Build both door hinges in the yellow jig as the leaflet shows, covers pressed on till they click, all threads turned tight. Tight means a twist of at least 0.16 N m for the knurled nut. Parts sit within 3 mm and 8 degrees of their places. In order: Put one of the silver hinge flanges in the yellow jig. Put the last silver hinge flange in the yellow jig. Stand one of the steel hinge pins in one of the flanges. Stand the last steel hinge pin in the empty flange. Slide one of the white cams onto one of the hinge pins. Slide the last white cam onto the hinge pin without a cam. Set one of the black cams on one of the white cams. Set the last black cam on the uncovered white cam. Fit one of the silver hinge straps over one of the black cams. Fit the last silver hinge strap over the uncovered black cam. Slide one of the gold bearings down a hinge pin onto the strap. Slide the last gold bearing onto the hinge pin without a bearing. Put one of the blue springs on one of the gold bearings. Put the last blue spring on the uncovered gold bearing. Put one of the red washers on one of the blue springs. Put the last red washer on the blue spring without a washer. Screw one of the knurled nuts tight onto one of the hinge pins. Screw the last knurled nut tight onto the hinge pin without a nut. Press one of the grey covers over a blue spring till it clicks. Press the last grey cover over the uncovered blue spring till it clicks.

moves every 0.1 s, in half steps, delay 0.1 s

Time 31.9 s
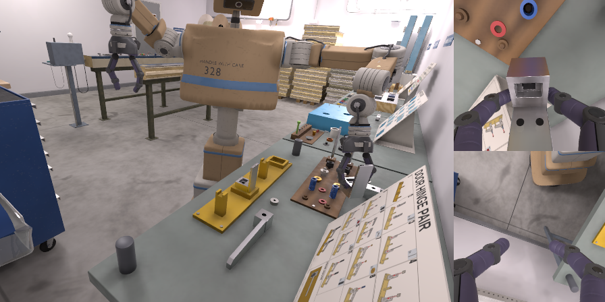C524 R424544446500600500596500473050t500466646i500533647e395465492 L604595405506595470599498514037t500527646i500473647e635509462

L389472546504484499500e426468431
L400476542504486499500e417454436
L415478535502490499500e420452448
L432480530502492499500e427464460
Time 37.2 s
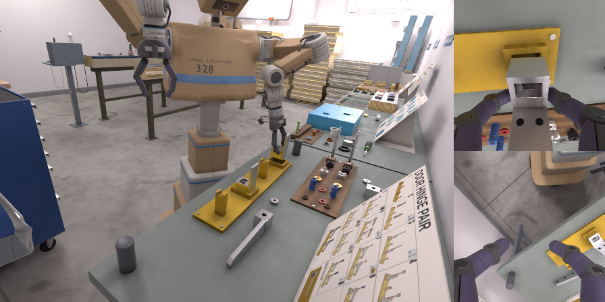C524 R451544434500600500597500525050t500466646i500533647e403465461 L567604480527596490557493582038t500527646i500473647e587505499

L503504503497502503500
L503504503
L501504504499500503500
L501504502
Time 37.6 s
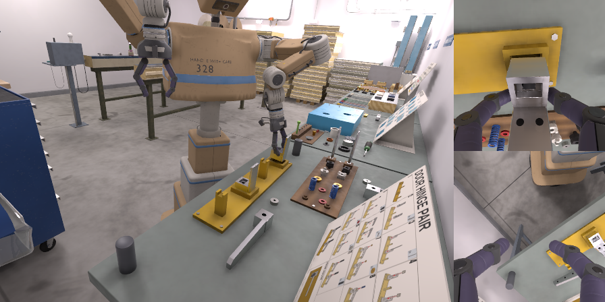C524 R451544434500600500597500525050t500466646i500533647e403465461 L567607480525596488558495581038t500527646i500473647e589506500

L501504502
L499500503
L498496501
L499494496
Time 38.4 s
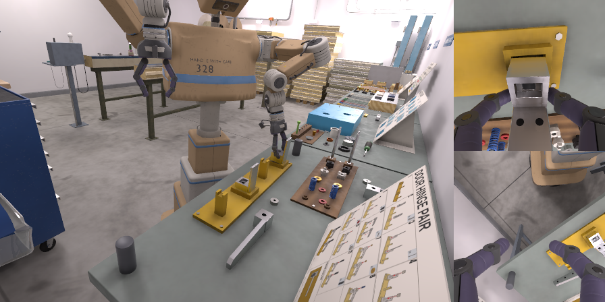C524 R451544434500600500597500525050t500466646i500533647e403465461 L568609479525596488558496582038t500527646i500473647e589508500

L500500506491500499500e497500499
L498502507491500499500
L498502507491500499500t500476491i500536483
L499502504
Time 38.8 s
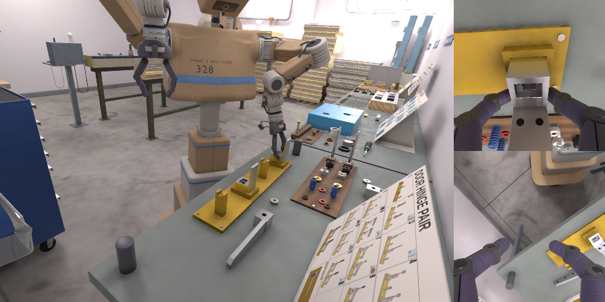C524 R451545434500600500597500525050t500466646i500533647e403466461 L568610480526595482558500582038t500527646i500473647e588509500

L499502504497500499500
L499500504
L499500504
L499502503
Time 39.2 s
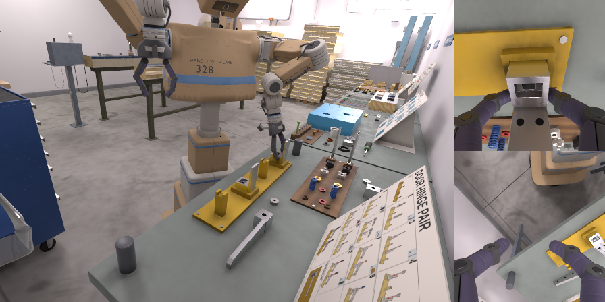C524 R451544434500600500597500525050t500466646i500533647e403466461 L568612480526594479558502582038t500527646i500473647e588511499

L499502503
hold
hold
hold
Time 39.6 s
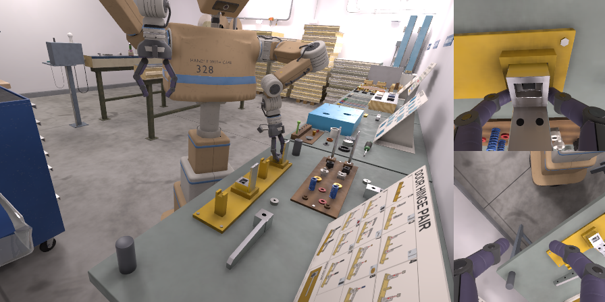C524 R451544434500600500597500525050t500466646i500533647e403466461 L567613480526594479558502582038t500527646i500473647e588512499

L501496502t500486496i500521493
Lt500499500i500502500
Lt500502500i500498500
Lt500504500i500496500
Lt500509499i500491499
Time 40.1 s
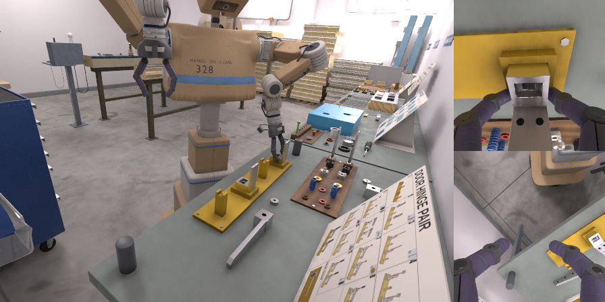C524 R451544434500600500597500525050t500466646i500533647e403466461 L567613480526594479558502582041t500529646i500472647e588512499

L499498504t500510499i500491499
Lt500505500i500494500
Li500498500
L501492502
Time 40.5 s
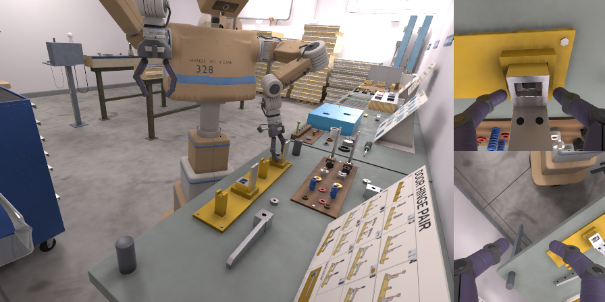C524 R451545434500600500597500525050t500466646i500533647e404466461 L567613480526594479558502582059t500538646i500463647e588512499

L501476502
L501458502
L499440504
L499426504e507436510
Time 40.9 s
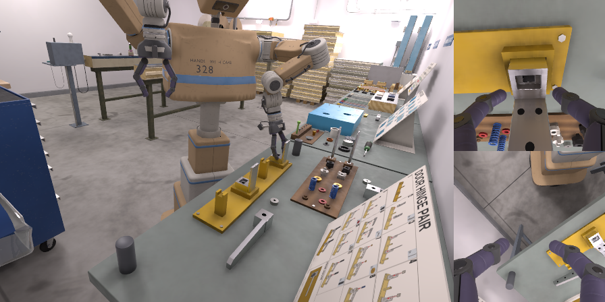C524 R451544434500600500597500525050t500466646i500533647e404466461 L567609480526594479558502582058t500537646i500463647e588508500

L501410502e496408514
L503406503500500500500e497404522
L506414505e505422530
L513428508
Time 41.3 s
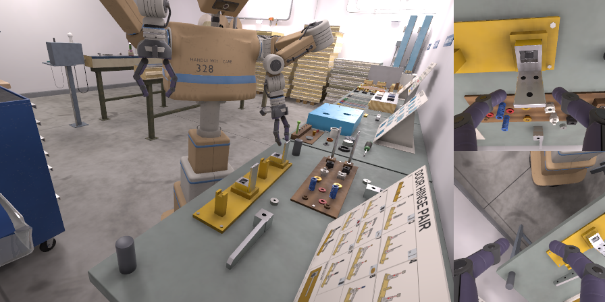C524 R451545434500600500597500525050t500466646i500533647e403465461 L568592480526594478558503581058t500537646i500463647e588492503

L525438511503500503500
L534452514506500505500
L543466518506500506500
L553478523506498506500
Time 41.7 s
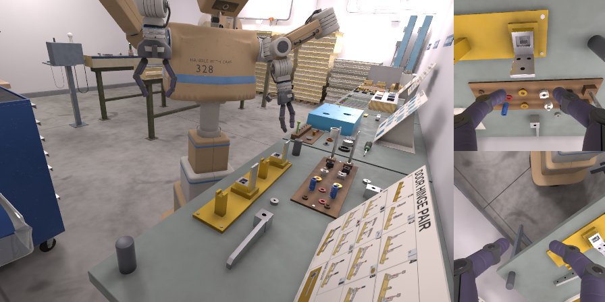C524 R451544434500600500597500525050t500466646i500533647e404465461 L573578483524595480558502581058t500537646i500463647e598481515

L561490527507498508500
L567502527507500508500
L574514529507500510500e562524569
L584524534511500513500e564540576
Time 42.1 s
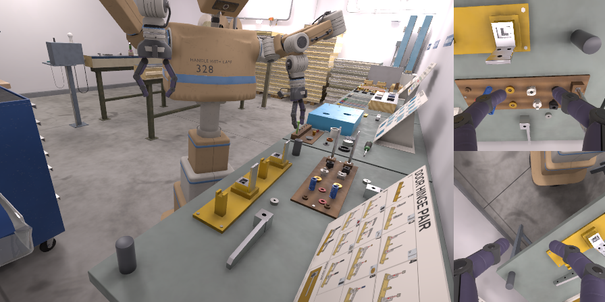C524 R451544434500600500597500525050t500466646i500533647e403465461 L584577487518597485558502582058t500537646i500463647e608483525

L596534539513500515500
L604540543513500515500
L606540542511500515500
L599536540510500512500
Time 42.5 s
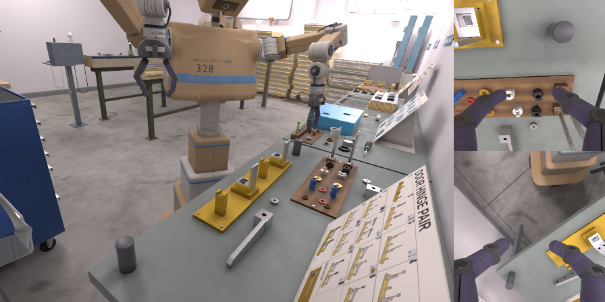C524 R451544434500600500597500525050t500466646i500533647e403465461 L604584494508599493557501582058t500537646i500463647e621492542

L582528533507500508500
L562522524506500505500
L541514518
L525506511
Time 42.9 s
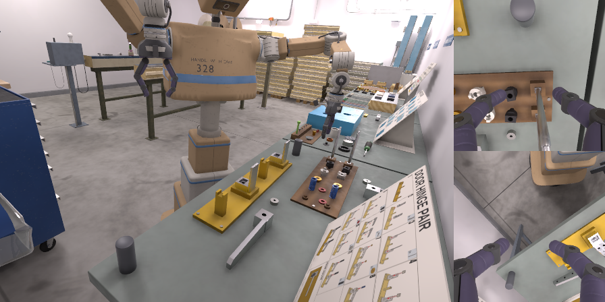C524 R451544435500600500597500525050t500466646i500533647e403465461 L622591501499600499557501582058t500537646i500463647e625499551

L510502505
hold
hold
hold
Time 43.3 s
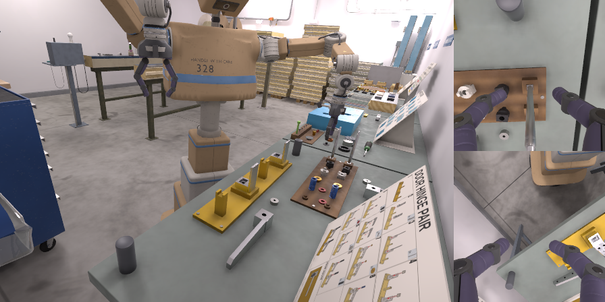C524 R451544435500600500597500525050t500466646i500533647e403465461 L625593503500600499557500582058t500537646i500463647e625500552

hold
hold
L496494501
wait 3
L502500499t500489500i500511500
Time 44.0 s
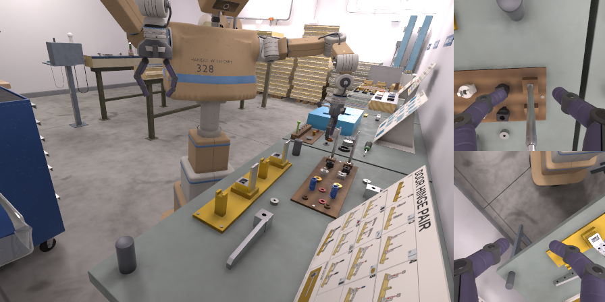C524 R451544435500600500597500525050t500466646i500533647e404465461 L625592503500600499557500582058t500537646i500463647e625499552

L505504496t500488500i500512500
L509506495t500488500i500512500e501516489
L510508493500502500500t500496499i500506498
L512510492t500489497i500516495
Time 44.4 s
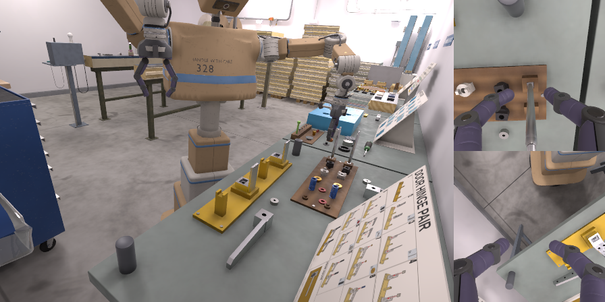C524 R451544434500600500597500525050t500466646i500533647e404465461 L627594501500600500557500582035t500525646i500474647e625501551

L513508489t500497499i500505499
L514508491t500492498i500511497
L510508493t500504502i500494503
L508508493
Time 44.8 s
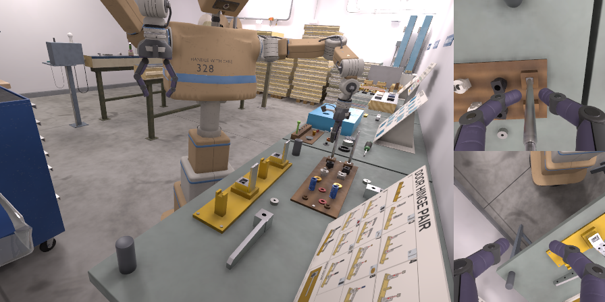C524 R451544434500600500597500525050t500466646i500533647e403465461 L630596499500600500558500582018t500519644i500484644e625502548

L508506493
L507504496e499514490
L505502496i500499500
L502500499
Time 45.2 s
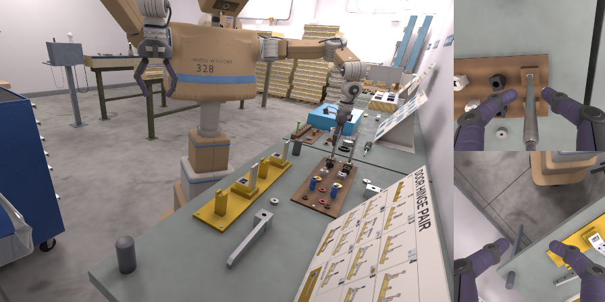C524 R451544434500600500597500525050t500466646i500533647e403465461 L632598498500600500558500582029t500523646i500477647e624504546

L501498497
hold
L498498501
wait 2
Lt500495500i500505500
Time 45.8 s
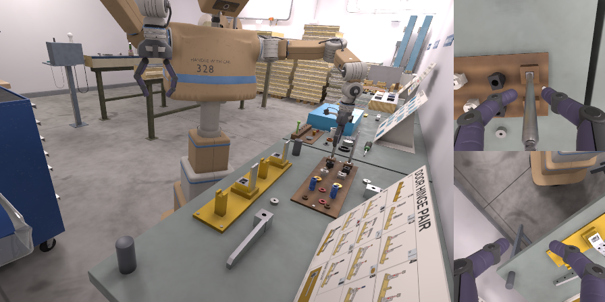C524 R451544434500600500597500525050t500466646i500533647e403465461 L633599497500600500558500582030t500523646i500477647e624505545

hold
Lt500495500i500505500
Lt500495500i500505500
Lt500495500i500505500
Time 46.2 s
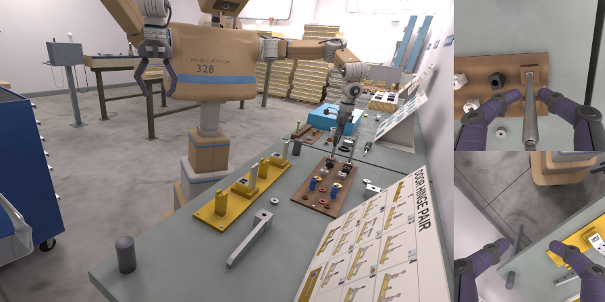C524 R451544435500600500597500525050t500466646i500533647e403465461 L633599497500600500558500582020t500518646i500482647e624505545

Lt500495500i500505500
Lt500495500i500505500
Lt500495500i500505500
Lt500499499i500502499
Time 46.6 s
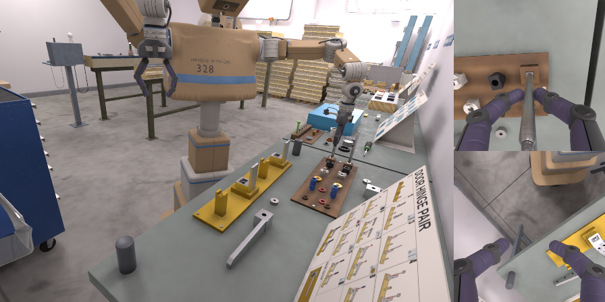C524 R451544435500600500597500525050t500466646i500533647e403465461 L633599497500600500558500582010t500513646i500486647e624505545

Lt500495497i500508496
Lt500491495i500515493
Lt500488495i500518492
L497494503
L497482503i500516493
L498468501
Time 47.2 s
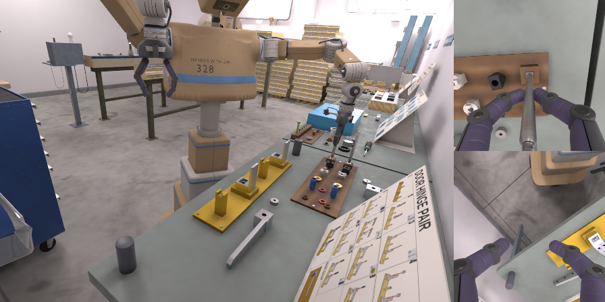C524 R451544434500600500597500525050t500466646i500533647e403465461 L633599497500600500558500582007t500512646i500488646e624505545

L498456501t500492497i500511496
L496448501t500494497i500509496
L494438502t500492497i500511495
L492434501t500491496i500514494
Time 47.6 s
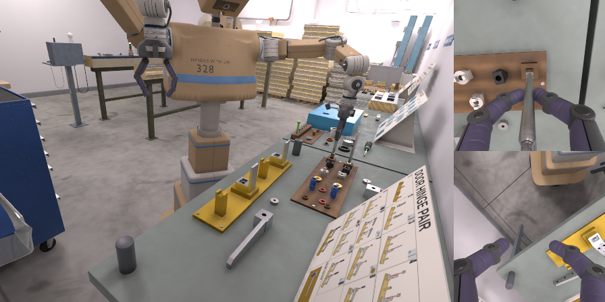C524 R451544435500600500597500525050t500466646i500533647e403465461 L633591497500600499558501582007t500512646i500488646e624502547

L478434497503500501500t500490495i500515493e490462488
L461440489504502501500t500489495i500517492e484456478
L440440481506500500500e476448466
L421442477509500501500e469444455
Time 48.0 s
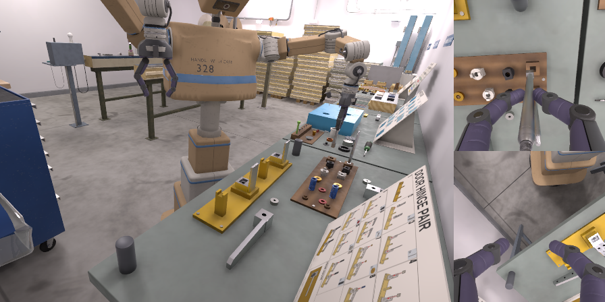C524 R451544435500600500597500525050t500466646i500533647e403465461 L629579496500600500558500581007t500511645i500488646e623494547

L401444473511500503500e458442440
L387448467514500504500e446440429
L380452465514500504500e435444422
L380454467516500503500e425448423
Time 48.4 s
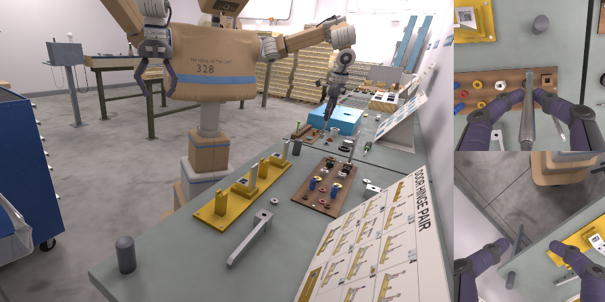C524 R451544435500600500597500525050t500466646i500533647e404465461 L610568490499600508558494581007t500511645i500488646e615482536

L385458467514498504500e422460426
L394466471512498505500e423468436
L405476473509500503500e432480444
L417488478508500504500e442494449
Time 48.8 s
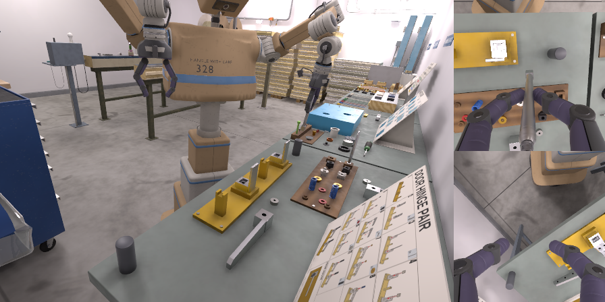C524 R451544434500600500597500525050t500466646i500533647e404465461 L586559483497598518558487581007t500511645i500488646e599473523

L426504479508500504500
L438516482505500503500
L452530488503500501500
L464540493
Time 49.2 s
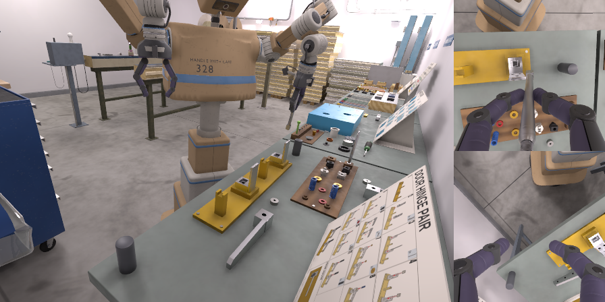C524 R451544434500600500597500525050t500466646i500533647e404465461 L571560479497597523558483580007t500511645i500488646e589473513

L478552497
L487564500
L496568501
L499568503
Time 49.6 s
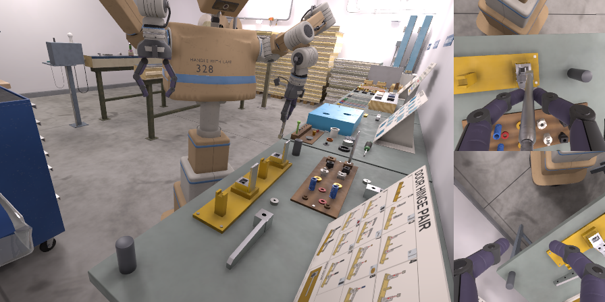C524 R451544434500600500597500525050t500466646i500533647e403465461 L565571477496597524558482580007t500511645i500488646e588481508

L501556504
L501536504
L499516504
L499504503
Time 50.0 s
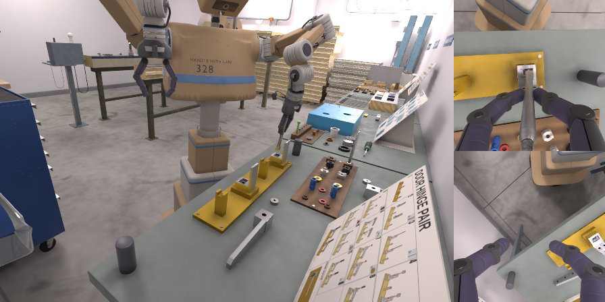C524 R451544434500600500597500525050t500466646i500533647e403465461 L565583477496597524558483580007t500511645i500488646e589489504

hold
hold
L501496504
hold
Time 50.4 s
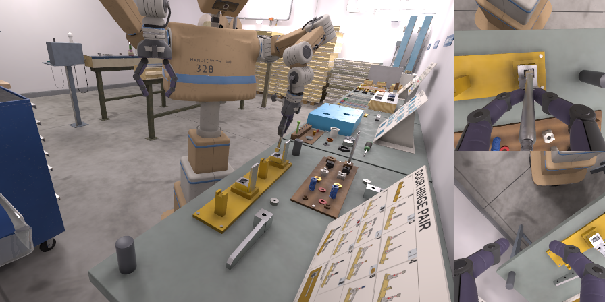C524 R451544434500600500597500525050t500466646i500533647e403465461 L565584477496597524558483580007t500511645i500488646e589489504

L501498504501500502500
L501504504
L503508503501498502500
L503508501501498502500
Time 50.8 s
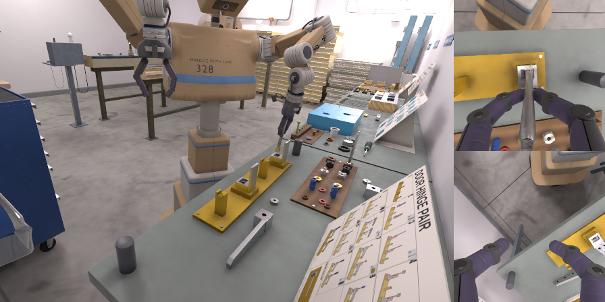C524 R451544434500600500597500525050t500466646i500533647e403465461 L565585477495597524558483580007t500511645i500488646e590490504

L503508501
L503508503501500502500
L503508503
L501508504501500502500
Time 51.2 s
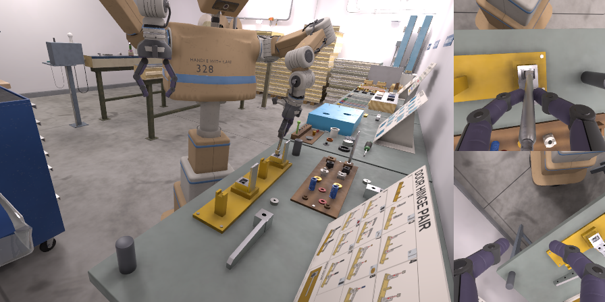C524 R451544434500600500597500525050t500466646i500533647e403465461 L566587477494597524558483580007t500511645i500488646e590492504

L501508504501500502500
L501508502
L501508502
L501506502
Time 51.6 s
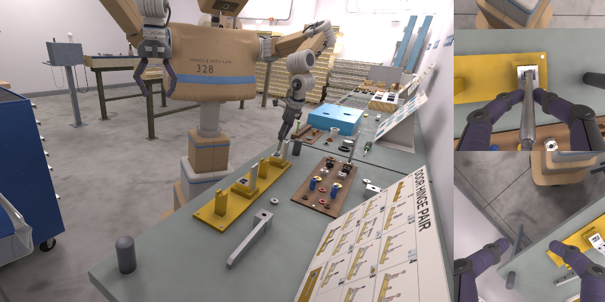C524 R451544434500600500597500525050t500466646i500533647e403465461 L566590477493597525558484580007t500511645i500488646e591494504

L501502502
L500498500
L501498496
L501498497496500499500
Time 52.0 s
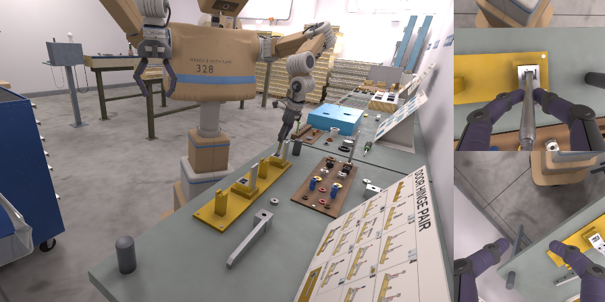C524 R451544434500600500597500525050t500466646i500533647e403465461 L566591477493597525558484580007t500511645i500488646e590495503

L500498506491500499500
L500496513487500498500
L499496515487500498500
L497498516487500498500
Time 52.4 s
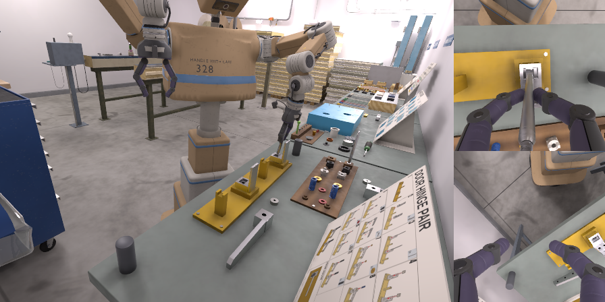C524 R451544434500600500597500525050t500466646i500533647e403465461 L566591477494598520558487581007t500511645i500488646e593494505

L497498516487500500500
L499498515489500499500
L499500515489500497500
L499500515489500497500
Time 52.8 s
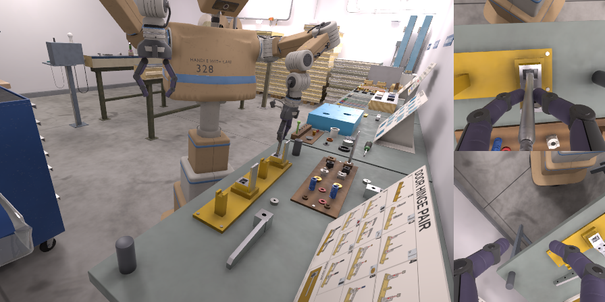C524 R451544434500600500597500525050t500466646i500533647e403465461 L566592479495599511557494582007t500511645i500488646e598493509

L497500516489500499500
L498502513491500499500
L497504511493500498500
L499506509496498499500
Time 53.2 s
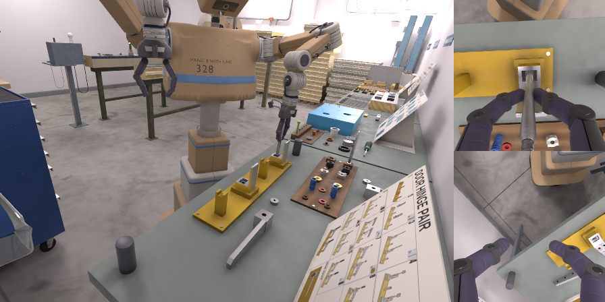C524 R451544434500600500597500525050t500466646i500533647e403465461 L565593482496600503557500582007t500511645i500488646e601493511

L499508504
L501510504
L499510504
L499508503
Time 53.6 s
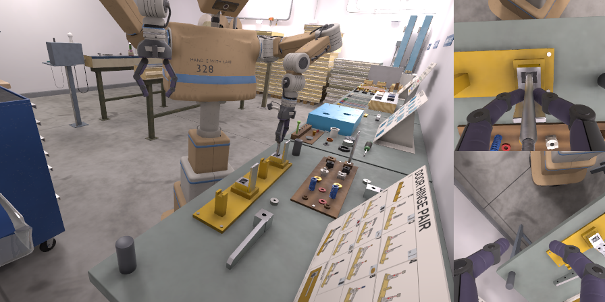C524 R451544434500600500597500525050t500466646i500533647e403465461 L565595482496600501557501582007t500511645i500488646e602495511

hold
L501500502
hold
hold
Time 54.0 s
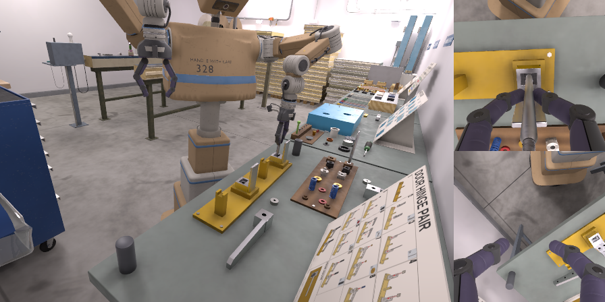C524 R451544434500600500597500525050t500466646i500533647e403465461 L565596482496600501557501582007t500511645i500488646e601496511

Lt500491496i500514494
Lt500497499i500505498
Lt500501500i500499500
Lt500503500i500497500
Lt500505500i500495500
Lt500511500i500490500
Lt500509500
Li500494500
